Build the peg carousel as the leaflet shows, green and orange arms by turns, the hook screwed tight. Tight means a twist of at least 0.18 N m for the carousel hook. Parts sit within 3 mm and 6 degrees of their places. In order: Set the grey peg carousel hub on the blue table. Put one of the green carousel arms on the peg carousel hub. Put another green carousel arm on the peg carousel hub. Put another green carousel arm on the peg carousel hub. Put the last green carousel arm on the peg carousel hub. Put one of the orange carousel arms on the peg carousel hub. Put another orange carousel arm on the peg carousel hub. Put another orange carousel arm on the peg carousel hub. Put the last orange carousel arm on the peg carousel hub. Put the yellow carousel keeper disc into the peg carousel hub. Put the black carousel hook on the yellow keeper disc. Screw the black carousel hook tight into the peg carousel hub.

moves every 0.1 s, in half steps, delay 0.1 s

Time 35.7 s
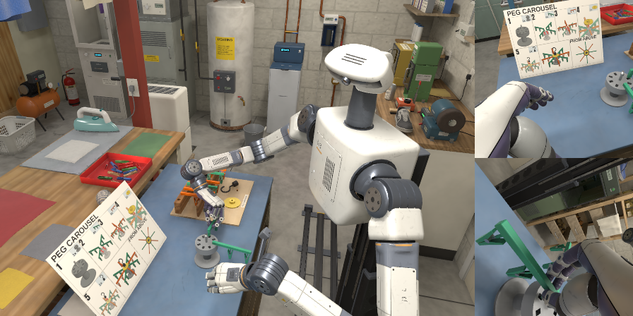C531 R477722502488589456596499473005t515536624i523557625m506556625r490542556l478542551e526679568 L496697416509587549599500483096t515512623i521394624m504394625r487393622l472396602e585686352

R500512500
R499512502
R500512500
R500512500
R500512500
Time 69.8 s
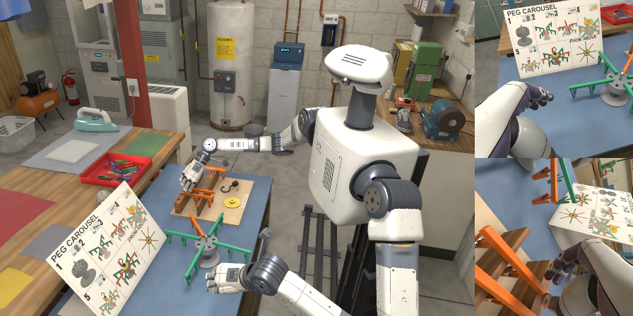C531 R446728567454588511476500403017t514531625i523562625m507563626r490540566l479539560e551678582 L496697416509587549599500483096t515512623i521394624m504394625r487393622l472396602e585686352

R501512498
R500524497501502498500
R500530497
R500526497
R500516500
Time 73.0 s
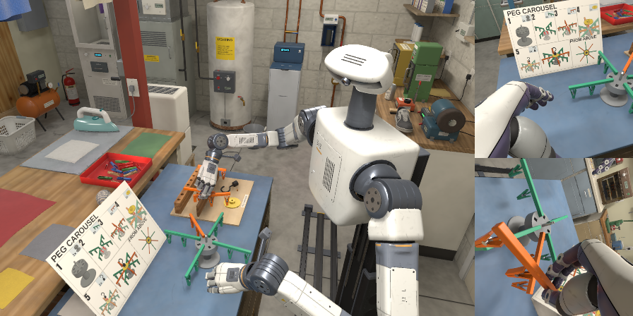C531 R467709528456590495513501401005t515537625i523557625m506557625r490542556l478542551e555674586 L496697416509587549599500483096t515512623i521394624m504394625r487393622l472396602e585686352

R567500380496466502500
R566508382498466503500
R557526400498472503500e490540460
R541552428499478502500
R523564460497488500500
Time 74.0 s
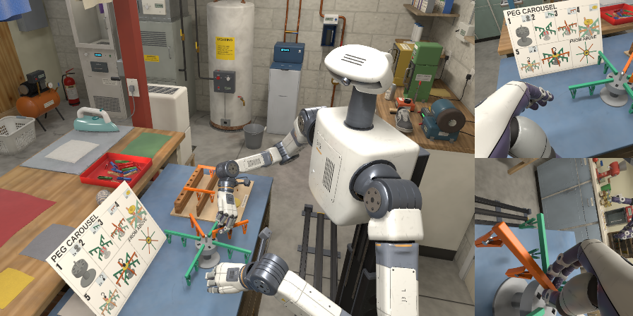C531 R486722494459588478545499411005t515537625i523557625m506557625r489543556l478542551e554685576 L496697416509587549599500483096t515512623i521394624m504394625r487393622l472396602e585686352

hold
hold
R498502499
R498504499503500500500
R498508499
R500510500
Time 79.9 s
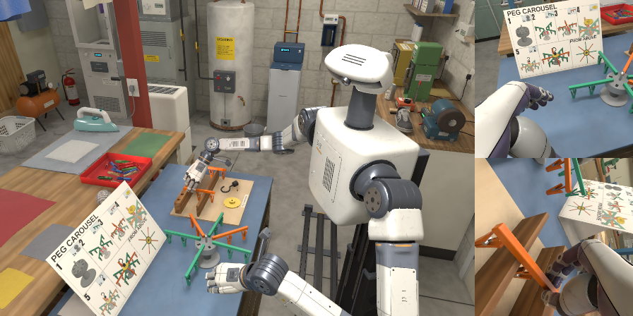C531 R448733576455588512475500403008t515535625i524558626m507558626r490540566l478539559e552677582 L496697416509587549599500483096t515512623i521394624m504394625r487393622l472396602e585686352

Rt501510496i499498498m499496497r500500498l501501498
Rt502515495i499496498m499494497r500500497
Ri499494498l501501497
Ri499493498r500500497
R501488498m500493497r500500497l501500498
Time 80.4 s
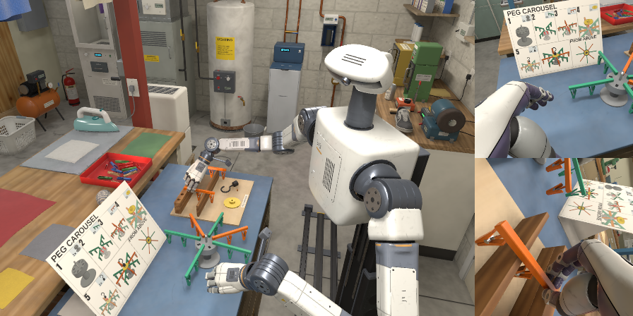C531 R448734576455588512476501403006t515537624i524558626m506558625r490540563l479540557e552677582 L496697416509587549599500483096t515512623i521394624m504394625r487393622l472396602e585686352

R500466500l500500498
R500436500r500501497l500500498
R501412496
R504400481498504499500r500501497l500501498
R512402457497510498500
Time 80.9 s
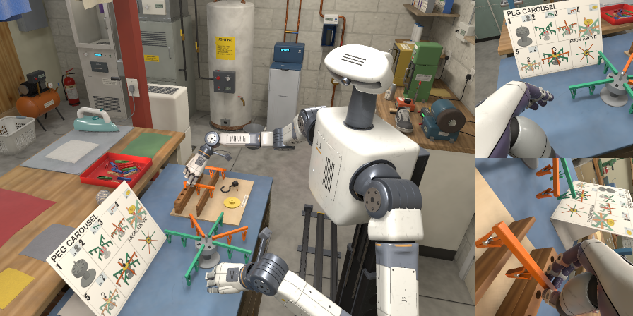C531 R448723576455588512475501403005t515537624i524557626m506557625r490541559l479540554e553673586 L496697416509587549599500483096t515512623i521394624m504394625r487393622l472396602e585686352

R521418428497518498500
R530434400498524496500t501513496m499494498r500501498l500501498
R535456379498528496500
R538472369498530496500e512516491
R538484366497532498500e499538474
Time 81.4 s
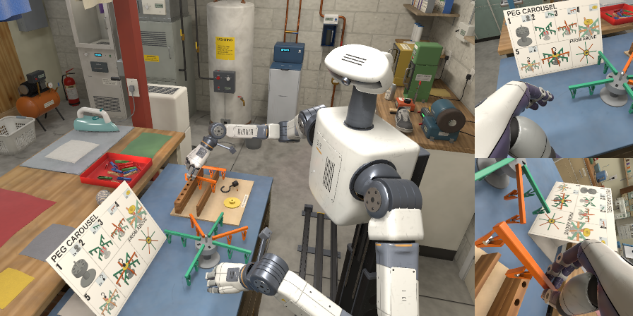C531 R454705558459589518461501408005t515537624i524557626m506557626r490542556l478542551e559668591 L496697416509587549599500483096t515512623i521394624m504394625r487393622l472396602e585686352

R539490364497532498500e487556458
R536492365497532498500e474568441
R535494366498532499500e462576424
R525498366498532499500e450584403
R513504362500532500500e440584380
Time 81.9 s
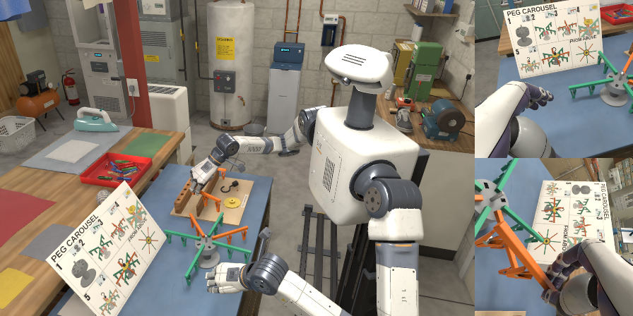C531 R463702526467590526438500421005t515537625i524557626m506557626r490542556l478542551e555681580 L496697416509587549599500483096t515512623i521394624m504394625r487393622l472396602e585686352

R511506358502532501500e438578362
R520502356503532502500
R542496359503532502500
R561492371503532502500
R565506389503530502500
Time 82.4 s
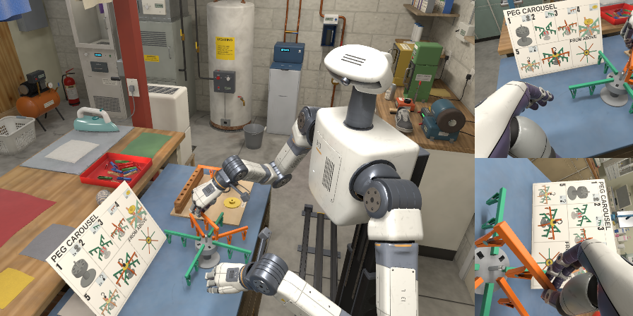C531 R468703493474590535420500440005t515537624i524557626m506557626r490542556l478542551e543699548 L496697416509587549599500483096t515512623i521394624m504394625r487393622l472396602e585686352

R548534409503524502500
R527564438503516502500
R510584467502508501500
R503582490
R500566500
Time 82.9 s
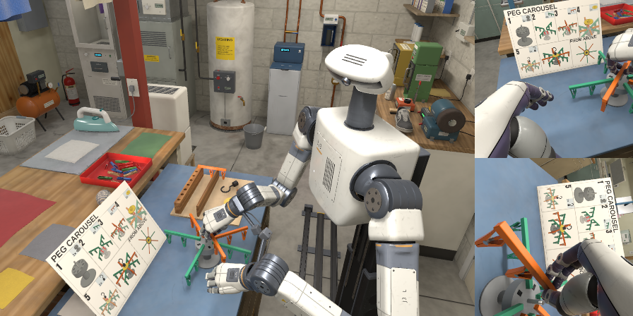C531 R478712474479589541410500456005t515537624i524557626m506557626r490542556l478542551e546705529 L496697416509587549599500483096t515512623i521394624m504394625r487393622l472396602e585686352

R502540501
R503520500
hold
hold
Rt500512496i498493497m500494497r500501500
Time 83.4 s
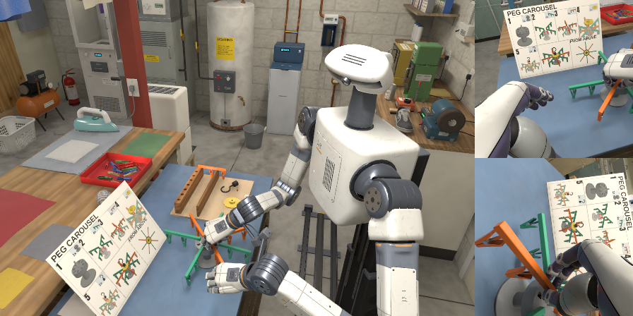C531 R479722474479589541410500456005t515537624i524557626m506557626r490542556l478542551e550705531 L496697416509587549599500483096t515512623i521394624m504394625r487393622l472396602e585686352

hold
R499500502499498502500
R499502502496494505500
R500506503
R502510501
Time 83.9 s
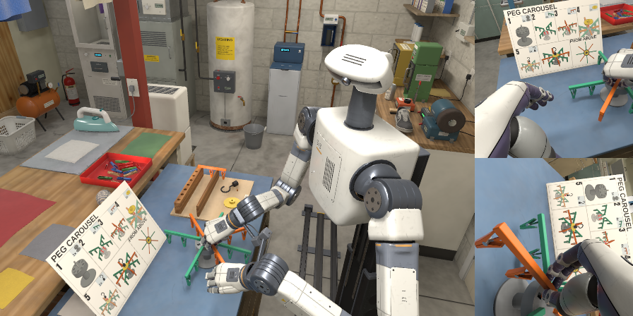C531 R479722474478589541411499455005t514537624i523557625m506557625r490543556l478542551e551705533 L496697416509587549599500483096t515512623i521394624m504394625r487393622l472396602e585686352

R500512500
R500514500
R500514500
R500512500e498498506
R500500500
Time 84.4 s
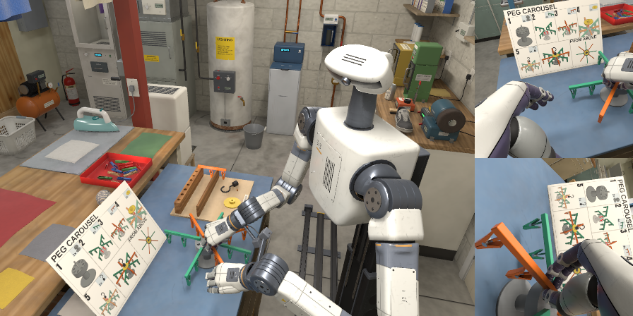C531 R479724474476589539412497453005t514537624i523557625m506557625r490543556l478542551e552705534 L496697416509587549599500483096t515512623i521394624m504394625r487393622l472396602e585686352

hold
hold
R500498500
hold
hold
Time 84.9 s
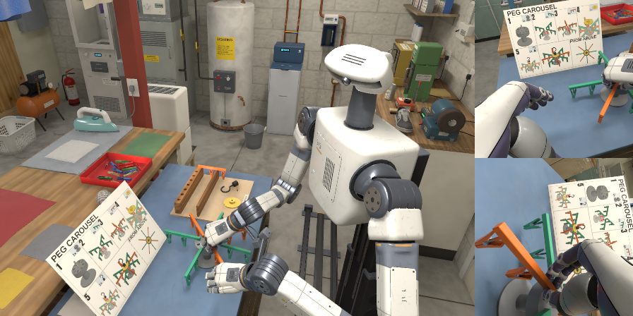C531 R479724474476589539412497453005t514537624i523557625m506557625r490543556l478542551e551705535 L496697416509587549599500483096t515512623i521394624m504394625r487393622l472396602e585686352

hold
R500504500498502499500
R500508500498504499500
R500512500
R500512500
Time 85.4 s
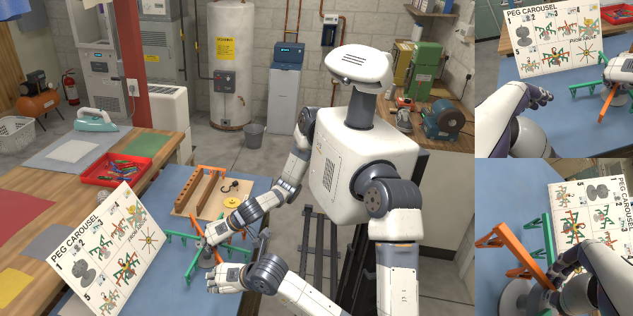C531 R479725474477589539411497454005t514537624i523557625m506557625r490543556l478542551e552705534 L496697416509587549599500483096t515512623i521394624m504394625r487393622l472396602e585686352

R500514500
R500514500
R500514500
R500512500
R500508500
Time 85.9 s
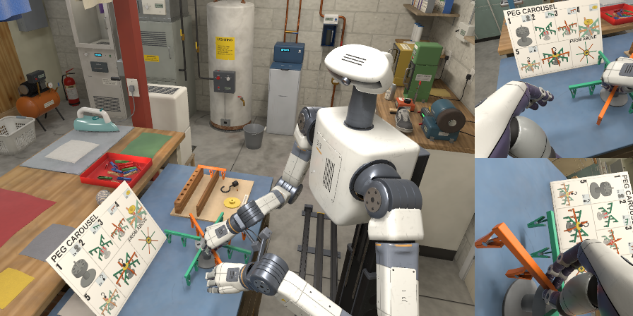C531 R479728474478589539411497455005t514537624i523557625m506557625r490543556l478542551e553705535 L496697416509587549599500483096t515512623i521394624m504394625r487393622l472396602e585686352

hold
hold
Rt501508498i500496499m500496499
R500498500t500501500i500499500m500499500
Rt500498500i500502500m500502500
R500494500t500496500i500504500m500504500
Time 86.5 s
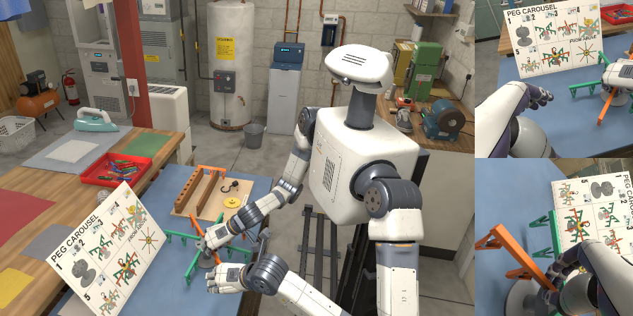C531 R479729474477589539411497455007t514536625i524558625m506558626r490543556l478542551e553705535 L496697416509587549599500483096t515512623i521394624m504394625r487393622l472396602e585686352

R500474500t500494500i500506500m500505500r500499501l500499501
R498452506499502502500t500495500i500504500m500504500r500497503
R494432531495512504500t501498500i500501500r500498506l501498505
R491430563490524507500r500499504l501499503
R486448602483540510500r500500503l501499506
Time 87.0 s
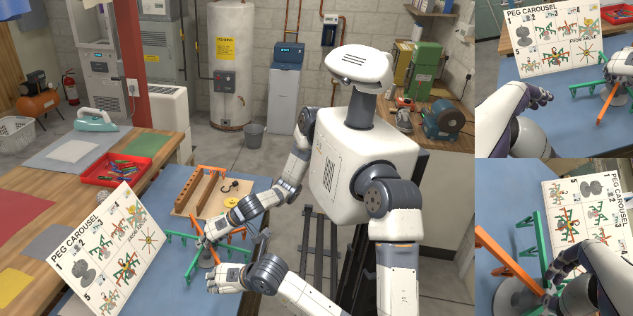C531 R478719477478590538409495459018t515530625i524563625m506563626r490540560l478540554e552705534 L496697416509587549599500483096t515512623i521394624m504394625r487393622l472396602e585686352

R483474630479550512500r500500502
R481492646478556513500r500500502l500499504
R480498647479558514500r500500502l500500502
R481502646479560514500r500500502
R480502644480560513500r500500502e542490531
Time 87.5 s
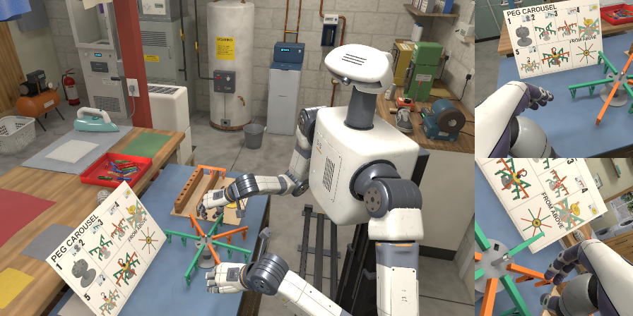C531 R474714508483594530402482502018t515530625i524562625m506563626r490540564l478539559e562704545 L496697416508587549599500483096t515512623i521394624m504394625r487393622l472396602e585686352

R480502647480560510500r500500502e529492524
R478500646480560510500e518496513
R480502647481562508500e508500503
R481502646482562507500e494500498
R480502644484560505500e478502496
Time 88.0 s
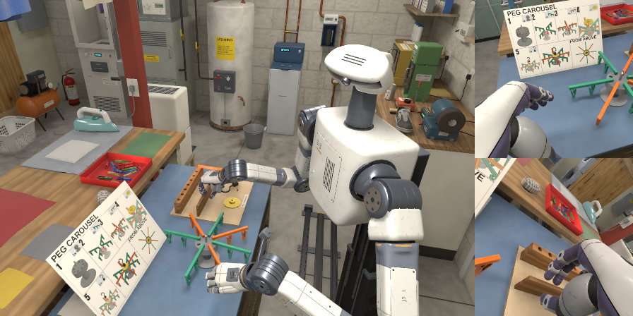C531 R470715543488597521417478552018t515530625i524562625m506563626r490540566l478539560e569702550 L496697416509587549599500483096t515512623i521394624m504394625r487393622l472396602e585686352

R478502646484562505500e465502496
R480502644485562504500e452500497
R480502644486562502500e439494502
R480502644486562502500e428488506
R478500646487564500500e416482512
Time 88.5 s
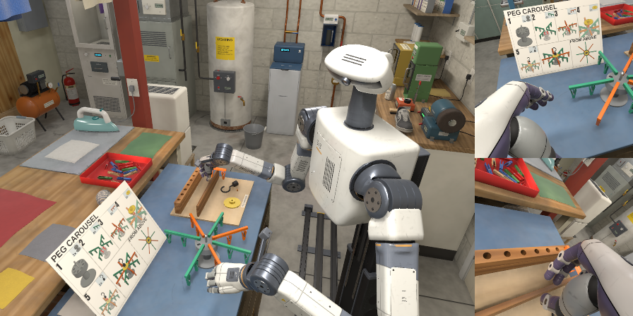C531 R466715577493599512454486588018t515530625i524562625m506563626r490540566l479539560e560702550 L496697416508587549599500483096t515512623i521394624m504394625r487393622l472396602e585686352

R478500646487564500500e408472519
R478502646487562498500e401462529
R478506646488562496500e398448533
R480512640489560494500e397436538
R484532612492548497500e417442531
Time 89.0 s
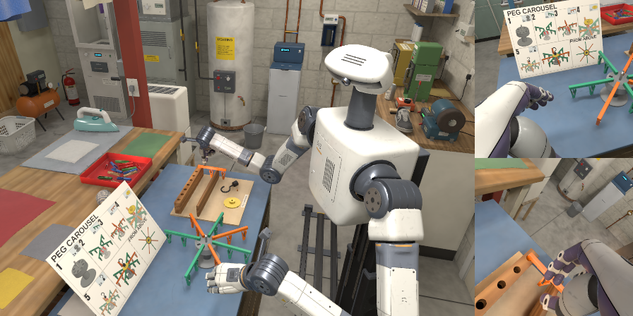C531 R462716612498600503504497600018t515530625i524562625m506563626r490540566l479539560e539694555 L496697416509587549599500483096t515512623i521394624m504394625r487393622l472396602e585686352

R487554578495534496500e442456521
R493562540500518497500e470478507
R496552515501508498500
R500532500
hold
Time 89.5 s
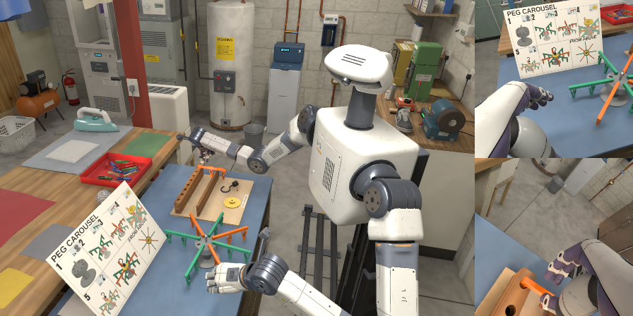C531 R460727625501600500525500597018t515530625i524562625m506563626r490540566l479539560e526685560 L496697416509587549599500483096t515512623i521394624m504394625r487393622l472396602e585686352

hold
R498500499
hold
R499506502
R499518502500504500500
R500526503
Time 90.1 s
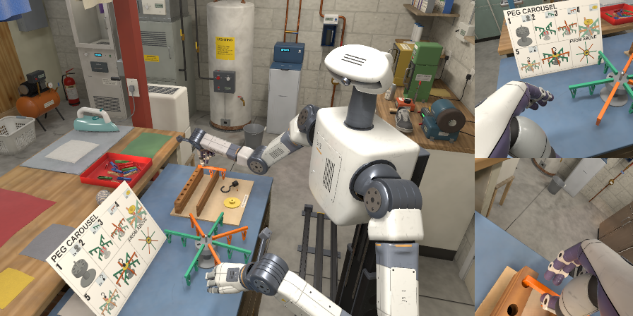C531 R460728625500600500525500597018t515530625i524562625m506563626r490540566l479539560e526686559 L496697416509587549599500483096t515512623i521394624m504394625r487393622l472396602e585686352

R500528500
R500522500
hold
hold
hold
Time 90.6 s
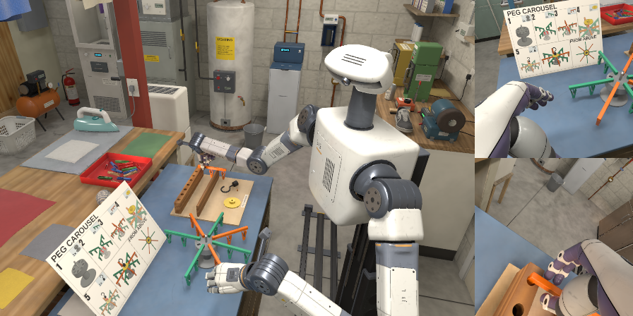C531 R460734625500600500526500596018t515530625i524562625m506563626r490540566l479539560e526685559 L496697416509587549599500483096t515512623i521394624m504394625r487393622l472396602e585686352

Rt500506500i500495500m500494500
hold
Rt500506500i500495500m500494500
Rt500506500i500495500m500494500
Rt500503499i500499500m500498499
Rt501508497i499497499m500497498r500500499l500500499
